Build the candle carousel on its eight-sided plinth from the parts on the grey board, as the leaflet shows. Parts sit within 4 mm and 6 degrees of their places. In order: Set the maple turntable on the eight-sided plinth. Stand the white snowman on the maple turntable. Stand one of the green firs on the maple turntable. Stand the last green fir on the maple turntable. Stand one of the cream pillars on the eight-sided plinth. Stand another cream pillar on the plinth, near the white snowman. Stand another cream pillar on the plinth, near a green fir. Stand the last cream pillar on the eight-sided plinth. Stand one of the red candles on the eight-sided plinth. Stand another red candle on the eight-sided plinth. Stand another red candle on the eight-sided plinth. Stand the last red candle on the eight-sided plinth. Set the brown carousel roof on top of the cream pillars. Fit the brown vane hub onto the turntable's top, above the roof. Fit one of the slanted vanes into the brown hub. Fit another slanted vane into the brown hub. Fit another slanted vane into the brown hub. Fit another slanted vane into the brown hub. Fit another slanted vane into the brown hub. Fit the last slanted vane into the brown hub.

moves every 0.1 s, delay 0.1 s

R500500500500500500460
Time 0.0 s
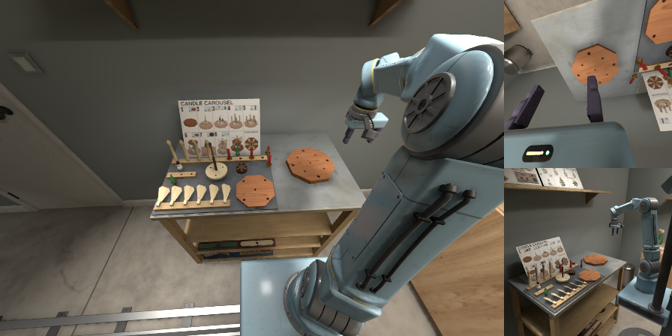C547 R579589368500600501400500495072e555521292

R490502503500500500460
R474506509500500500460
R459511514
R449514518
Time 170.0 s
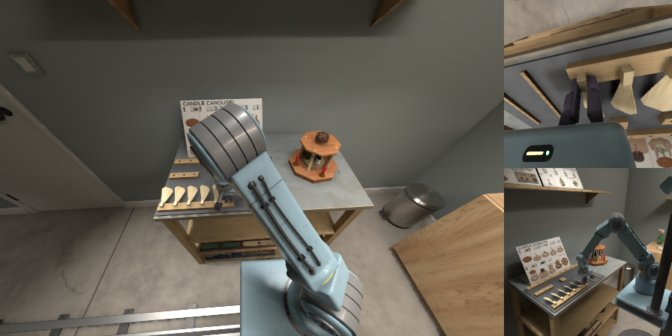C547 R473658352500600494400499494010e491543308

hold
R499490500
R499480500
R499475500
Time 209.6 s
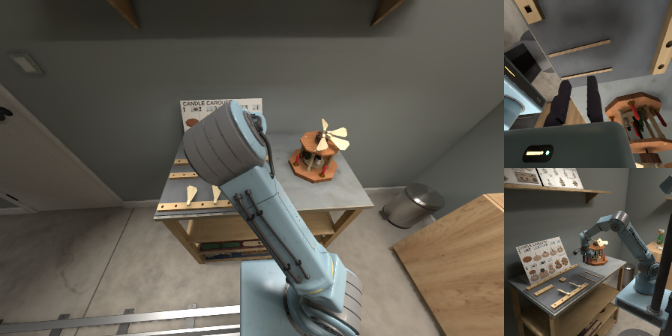C547 R495632374496600499488501599026e491541305

R445517479500463501500
R444517479500463501500
R444517479500463501500
R444517479499463501500
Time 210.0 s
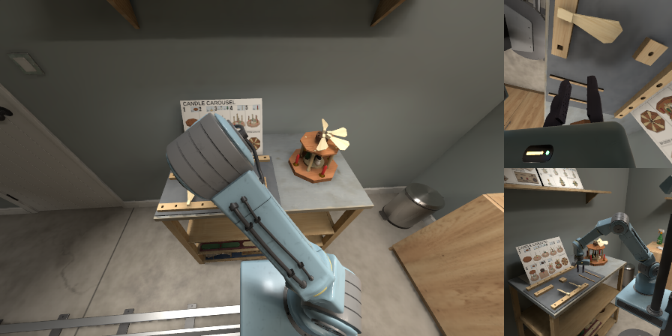C547 R470640365496600497436500577026e486543300

R443517478499462501500
R445517479500463501500e480516497
R446516479500464501500e479518497
R451515481499467500500
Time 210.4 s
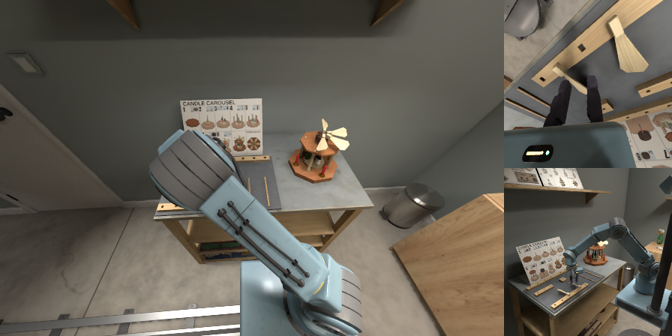C547 R445647355498600494404500528026e479549299

R464512487499475500500
R476508491500484501500
R488503495500492501500
R496501498
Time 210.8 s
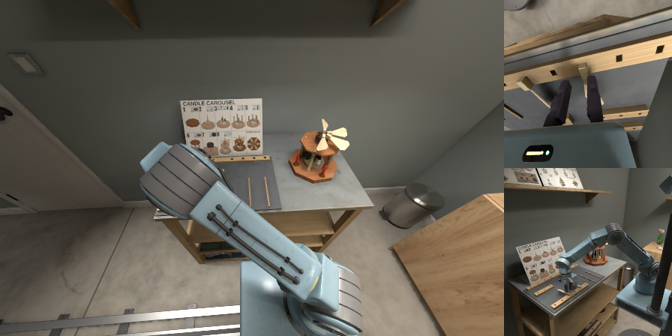C547 R431652349500600493400499495026e472555299

hold
hold
R500509501500500500500
R500517502
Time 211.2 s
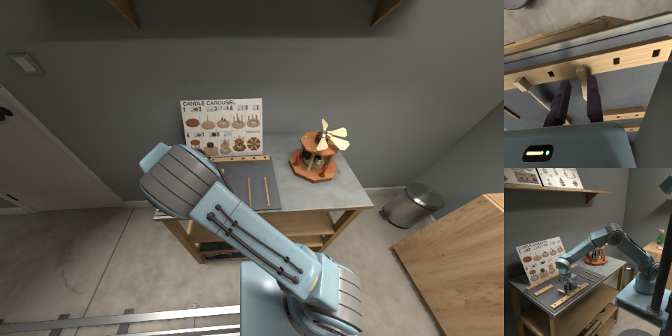C547 R430652349500600493400499494026e472556299

R501516501
R503510500
R502505500
hold
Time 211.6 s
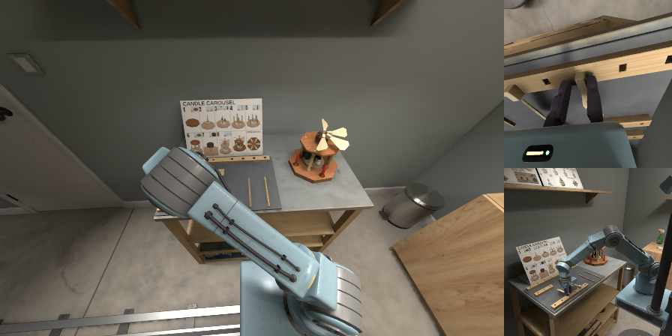C547 R431658350500600493400499494026e470559301

hold
R500499500500500500474
hold
R501500500
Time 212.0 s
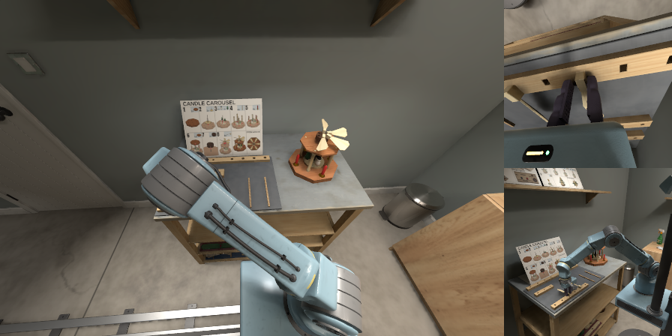C547 R431658350500600493400499494017e470559301

hold
hold
hold
hold
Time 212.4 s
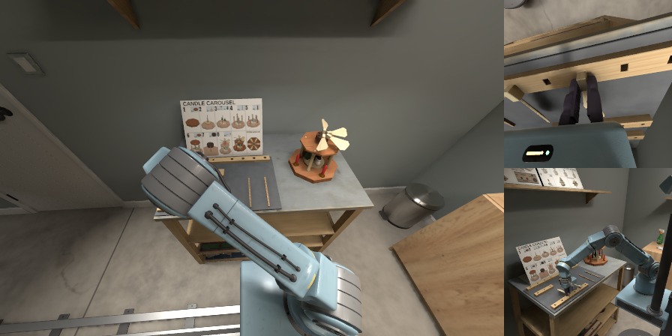C547 R431658350500600493400499494011e470559301

hold
R500490500
R500480500
R500476500
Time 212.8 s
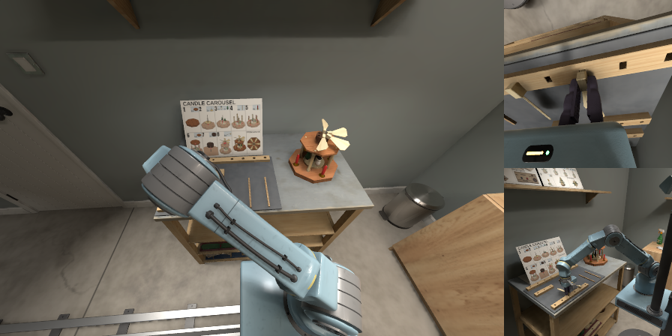C547 R431655350500600493400499494011e471558300

R503477501500499500500
R519481508500493500500
R538485516501487500500
R552486522501483500500e528479511
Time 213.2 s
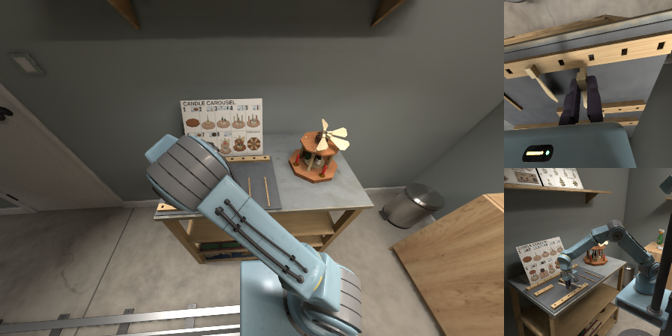C547 R437646352500600493401499487011e476552300

R557485523500481500500
R559485525500480500500
R559484525501480500500
R559484524501480500500
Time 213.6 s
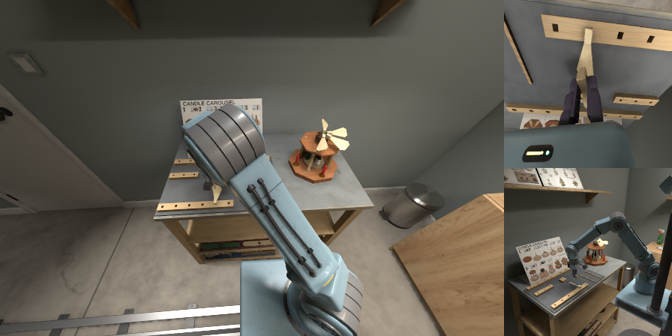C547 R462640363501600495409499459011e490542306

R559484525501480500500
R558485525500480500500
R558484524500480500500e531491509
R558484524501480501500e530492508
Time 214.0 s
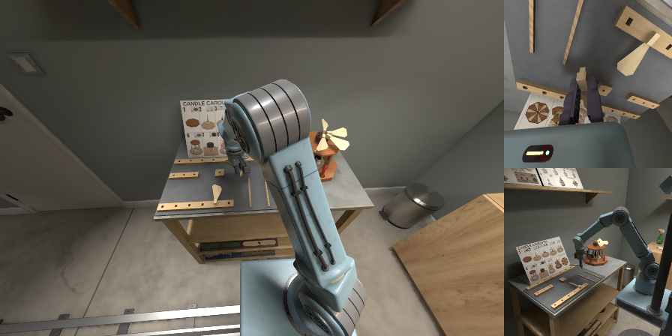C547 R488632374502600497426499433011e507536311

R559484525501480501500
R560485525501480500500
R558485525501480500500
R558484525500480501500
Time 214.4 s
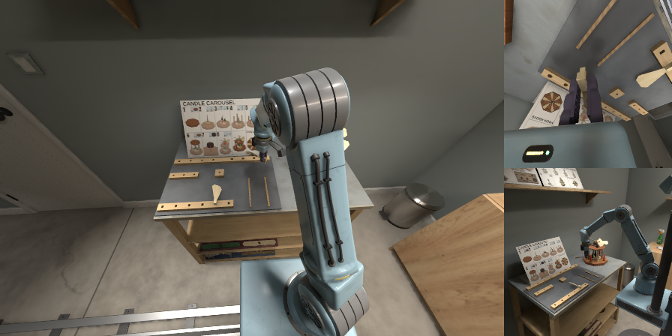C547 R514626385502600499450500413011e520533316

R559484525500480501500
R558485524500480501500
R558484524501480501500
R559484525501480501500e527508516
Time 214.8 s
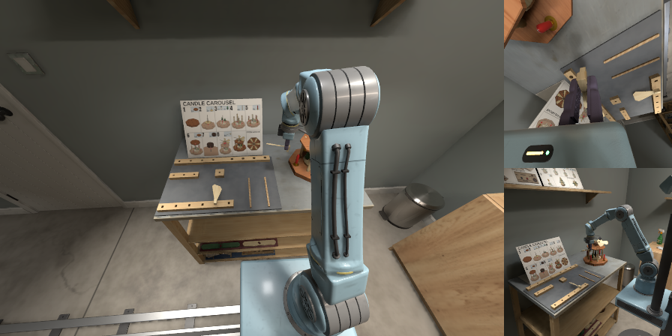C547 R540618396501600500478500402011e534533321

R558485525500480501500
R555486524500481501500
R552487522500482501500
R540489516500486501500
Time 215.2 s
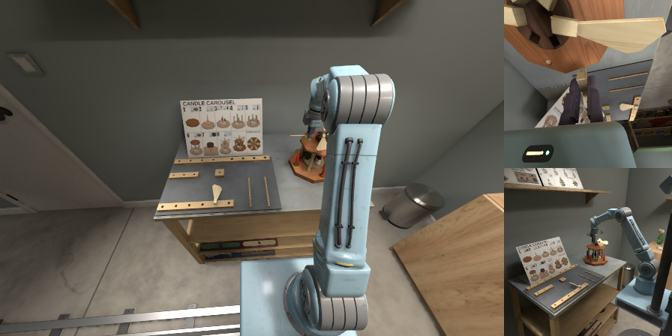C547 R565611407500600500508501400010e547538329

R527493511500491501500
R513496506500495500500
R504500502
hold
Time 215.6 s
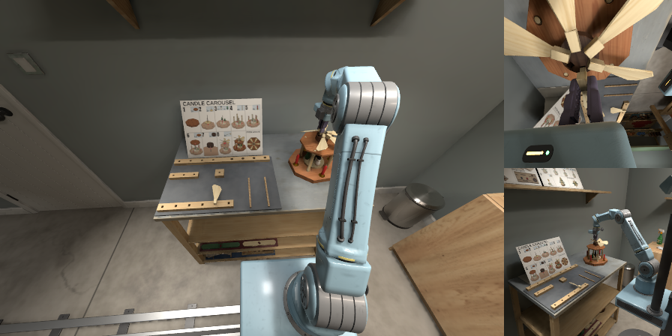C547 R575609411499600500520500402010e554542334

R500500499
hold
R498501500501502500500
R497503501502503499500
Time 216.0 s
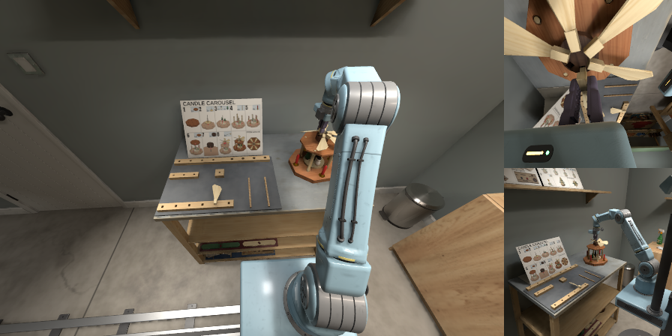C547 R575609411499600500520501402010e554542334

R498504501
R499504500
R500505500
R500505500
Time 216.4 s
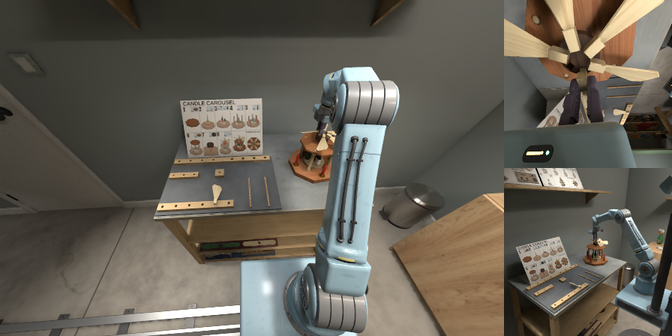C547 R574611411500600502518502402010e554542334

R500505500
R500505500500499500500
R500506500500498500500
R501505499500497500500
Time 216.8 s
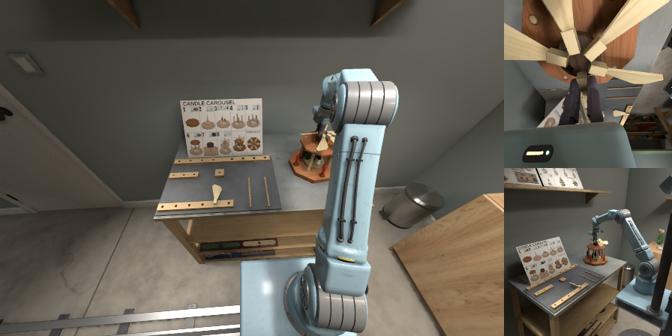C547 R574613411500600502519502402010e554542334

R501505499500497500500
R500504500500497500500
R500502500
hold
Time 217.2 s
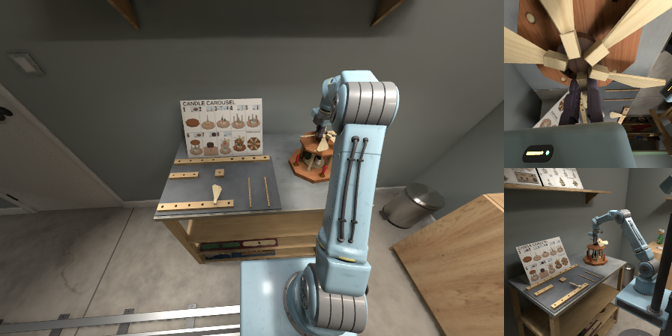C547 R574615411500600502523502403010e554543334

hold
hold
R500500500500500500510
R500500500500500500504
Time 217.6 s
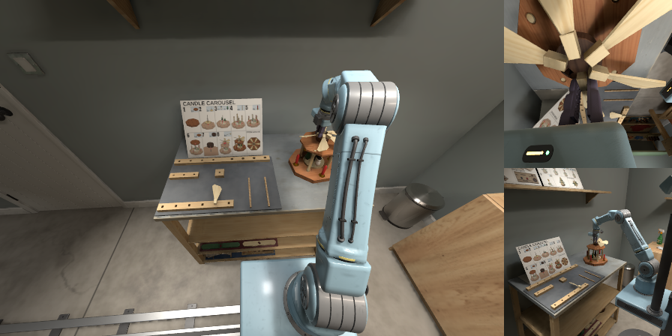C547 R575615411500600502523502403010e554542334

hold
R500498499
R500490499
R500482500
